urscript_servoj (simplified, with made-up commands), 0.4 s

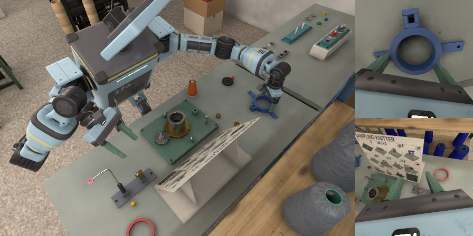R joints 111 52 -40 115 -100 95 30, 531 -243 1175, 63 31 -71, 44 -90 0, 60. L joints 108 49 -73 49 -102 93 -126, 611 517 875, -1 1 -100, -82 57 1, 108. Torso joints 385. Base. Camera 912 -336 1750, -49 38 -78, 66 75 -4
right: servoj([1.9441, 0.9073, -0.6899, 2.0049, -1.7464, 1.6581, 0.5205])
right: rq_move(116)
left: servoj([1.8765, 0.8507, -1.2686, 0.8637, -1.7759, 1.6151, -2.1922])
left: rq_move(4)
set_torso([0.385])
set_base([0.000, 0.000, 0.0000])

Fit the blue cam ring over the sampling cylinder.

right: servoj([1.9437, 0.9086, -0.6893, 2.0059, -1.7458, 1.6578, 0.5204])
left: servoj([1.9181, 0.8522, -1.2650, 0.8693, -1.7782, 1.6603, -2.1894])
left: rq_move(26)
set_base([0.000, 0.000, -0.0001])
